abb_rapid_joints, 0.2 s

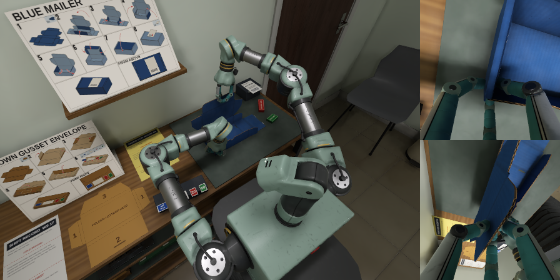R joints 117 22 -109 51 -92 118 -2, 601 -175 238, -6 24 -97, -98 14 10, 0, tips 0 -7 146, 7 5 145, -3 6 145. L joints 96 6 -94 100 -134 103 17, 486 -60 45, 28 -2 -96, 67 -71 21, 15, tips 0 18 145, 13 -8 144, -10 -7 143. Torso joints 286. Base. Camera -42 234 862, 57 -29 -77, -52 -85 -6
T_ROB_R: MoveAbsJ [117.2,22.3,-109.0,51.5,-91.8,118.3,-2.1], vmax, fine, tool0;
T_ROB_R: g_MoveTo 0.0;
T_ROB_R: Set_thumb [0.0,-6.9,145.8];
T_ROB_R: Set_index [6.6,4.5,144.9];
T_ROB_R: Set_middle [-2.5,6.3,145.0];
T_ROB_L: MoveAbsJ [95.6,6.1,-94.4,100.4,-133.7,102.8,17.4], vmax, fine, tool0;
T_ROB_L: g_MoveTo 14.6;
T_ROB_L: Set_thumb [0.0,18.2,144.5];
T_ROB_L: Set_index [13.2,-7.9,143.6];
T_ROB_L: Set_middle [-10.4,-6.7,142.8];
Set_torso [286.4];
Set_base [0.0,0.0,0.0];

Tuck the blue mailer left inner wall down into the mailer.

T_ROB_R: MoveAbsJ [116.9,22.3,-109.1,51.5,-91.8,118.3,-2.1], vmax, fine, tool0;
T_ROB_R: g_MoveTo 41.0;
T_ROB_R: Set_thumb [0.0,19.2,127.8];
T_ROB_R: Set_index [-26.5,-15.4,111.8];
T_ROB_R: Set_middle [30.4,-17.7,105.0];
T_ROB_L: MoveAbsJ [95.7,6.1,-94.4,100.5,-133.8,103.1,17.7], vmax, fine, tool0;
T_ROB_L: g_MoveTo 0.2;
T_ROB_L: Set_thumb [0.0,-3.8,131.5];
T_ROB_L: Set_index [-13.8,8.1,121.6];
T_ROB_L: Set_middle [12.6,5.3,125.8];
